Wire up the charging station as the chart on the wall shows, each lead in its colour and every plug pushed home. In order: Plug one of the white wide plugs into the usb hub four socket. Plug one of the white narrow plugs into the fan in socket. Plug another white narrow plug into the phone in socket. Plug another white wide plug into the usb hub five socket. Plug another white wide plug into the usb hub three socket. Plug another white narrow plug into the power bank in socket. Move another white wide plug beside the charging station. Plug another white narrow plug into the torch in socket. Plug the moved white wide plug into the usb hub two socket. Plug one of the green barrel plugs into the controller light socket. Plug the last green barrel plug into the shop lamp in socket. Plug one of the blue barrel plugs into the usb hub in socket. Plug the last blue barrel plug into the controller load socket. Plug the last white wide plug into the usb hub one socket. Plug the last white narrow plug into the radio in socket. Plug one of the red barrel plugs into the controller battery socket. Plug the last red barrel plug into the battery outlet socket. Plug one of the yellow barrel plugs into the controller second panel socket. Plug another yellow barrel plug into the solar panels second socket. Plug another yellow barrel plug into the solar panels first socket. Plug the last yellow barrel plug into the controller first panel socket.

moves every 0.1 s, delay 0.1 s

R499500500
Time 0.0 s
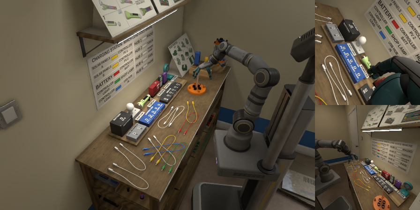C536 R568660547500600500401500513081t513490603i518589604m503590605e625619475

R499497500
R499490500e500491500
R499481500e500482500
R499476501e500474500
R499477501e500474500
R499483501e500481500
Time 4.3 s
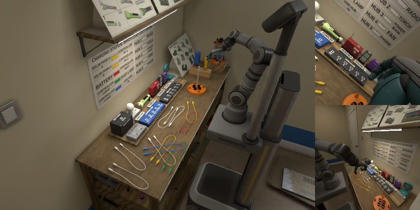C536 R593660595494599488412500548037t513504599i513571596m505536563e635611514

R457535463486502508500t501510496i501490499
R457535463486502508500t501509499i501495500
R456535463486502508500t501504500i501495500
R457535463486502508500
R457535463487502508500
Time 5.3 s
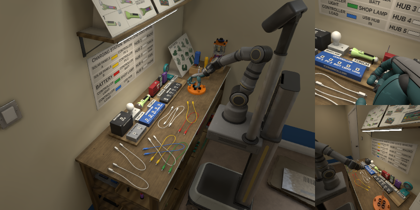C536 R555689562471583452415500552016t514519591i515558592m505536563e632610520

R457536463487502509500t500501499i500498499m500500499
R457537464488502509500t500501500i499501500
R458539467488502508500i499503501m500500501
R463544471490502508500
R470550476491502507500
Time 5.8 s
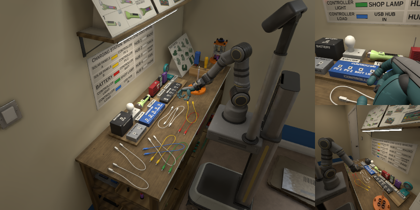C536 R537704546461568438416501554013t514521590i514557591m505536562e606610526

R480552485
R489550493
R496541498499501502500
R499531500
R500518501
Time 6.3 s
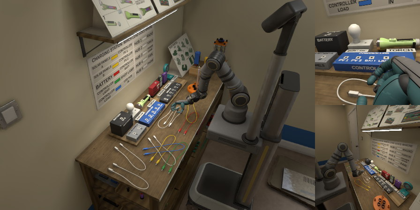C536 R529724539457561433417501555013t514521590i514557591m505536562e577625529

hold
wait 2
R500500500
hold
R497503497500499500500
R491509490500497500500
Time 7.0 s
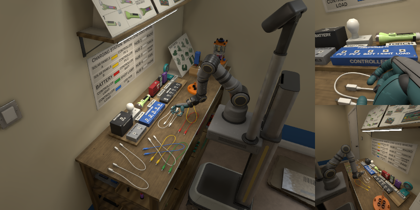C536 R529728539456560433417500556013t514521590i514557591m505536562e573629531

R484516482500494500500
R478523475500492500500
R479527475500492500500
R484528481
R491524489500497500500
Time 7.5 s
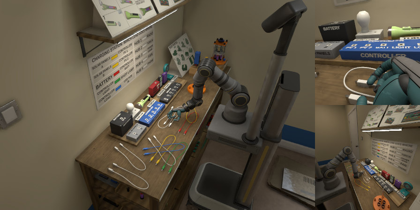C536 R522735532461560430413500549013t514521590i514557591m505536562e567635529

R496517495
R499510499
R500505500
hold
hold
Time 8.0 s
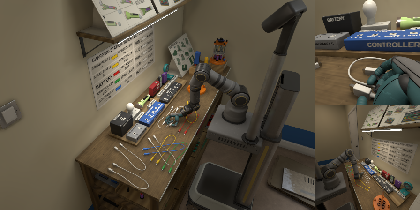C536 R520742529463560429411500546013t514521590i514557591m505536562e563642529

Ri499501501
Rt500505500i500496501
hold
hold
Ri500501500
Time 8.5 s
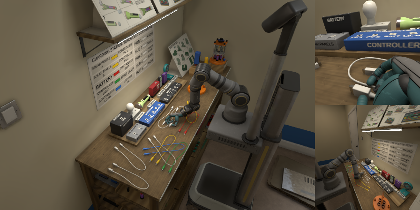C536 R520742529463560429411500547010t514524590i515556591m505536562e563642529

hold
Rt500502500
hold
Rt500502500
Rt500502500
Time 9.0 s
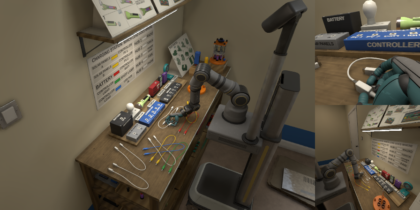C536 R520742529463560429411500546007t514527590i515556591m505536562e563642529

Rt500498500
Rt501500499i500498500m500500499
Rt501505497i501494498m500500498
Rt501510495i501490496m500500497
Rt501510495i501490496
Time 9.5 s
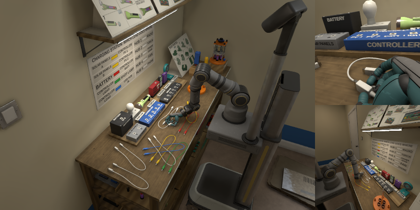C536 R520742529463560429411500546006t515528590i515555590m505537561e563642529

Rt501509496i501492497m500500497
hold
Rt501510496i502492497m500500498
Rm500500498
Rt500511495i501491497m500500498
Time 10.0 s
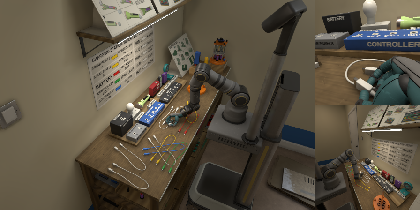C536 R520742529463560429411500546002t516530589i516550590m505538558e563642529

Ri501491496m500500498
R501499500m500500498
R501497500t501512494i502490495m500500498
R501492500
R500484501t501510495i500491496m500500498
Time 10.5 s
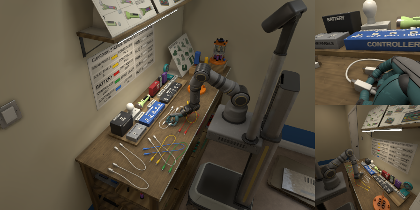C536 R520742528463560429411500546001t515531590i516550591m505539556e563642529

R500475501t501506497i500494497
R500467501t501505498i500495498m500500498
R500465501
R500468500m500499499
R500477500
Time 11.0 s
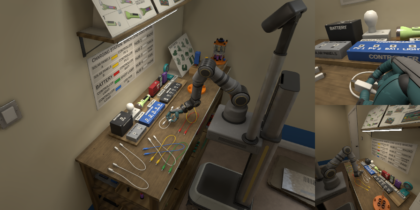C536 R520732529463560429412500547001t515531590i515550591m505539553e569632527

R500487501
hold
hold
hold
hold
hold
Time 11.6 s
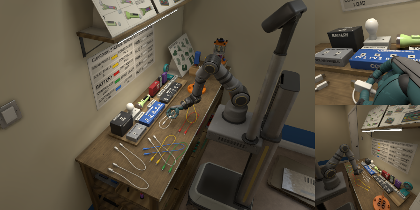C536 R520726529463560429411500546000t515531590i515550592m505538553e574627526

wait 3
R504491508t501508496i501492496
R508482517t502511494i502490494
R512472527499499501500
R515465533
R517461536498499501500t501511494
R518460537
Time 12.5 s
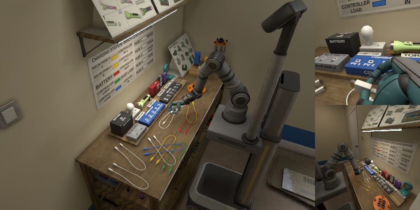C536 R523719536463559429411500546000t515531590i516550591m505538553e579623529

R518460538498499500500t502513492i502487492
R518460538498498501500t502516491i502485491
R518459538t503518489i503483489e522490503
R518459538498498501500
R517458536t503518488
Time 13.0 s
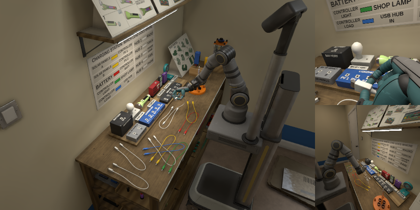C536 R531702551463557427411500545000t515532590i515550592m505538553e592616531

R517457534498499500500t503520486i504481486
R516455531498499501500t502517489i503484489m500500499
R516453528t502513493i502487493
R514450524498498501500t502511494i502489494
R513448521t502513492i502486492
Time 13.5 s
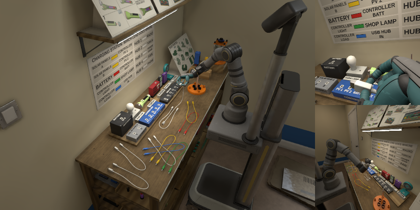C536 R538683565464555425410500543000t514532590i516550592m505538552e600613531

R512446517t503516490i501484490
R511445515498499501500t503518488i502482487m500500501
R511445514498499501500t504520486i504480485
R511445513498499501500t505522484i504478483
R510445513498499501500t506523483i505477482
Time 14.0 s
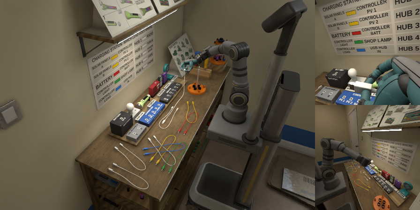C536 R544661572465553423409500542000t513532590i516550592m505538552e608610530

R510445513498499501500
R511445513
R510446513498498501500
R510449512
R508454511
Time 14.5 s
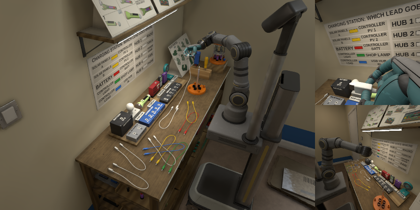C536 R549637577465552422409500541000t513532590i515550593m505538553e610610530

R507463509
R505472506499499501500
R503483504
hold
R500498501499500500500t505520486i504480485m500500499
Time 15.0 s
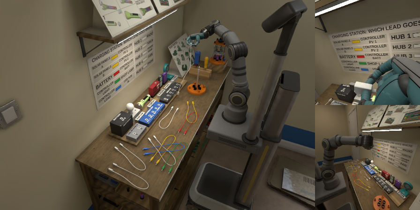C536 R552623581466550421408500539000t513532590i515550593m505538553e607611533

Rt504517490i503483489
Rt504512493i503487492
hold
hold
hold
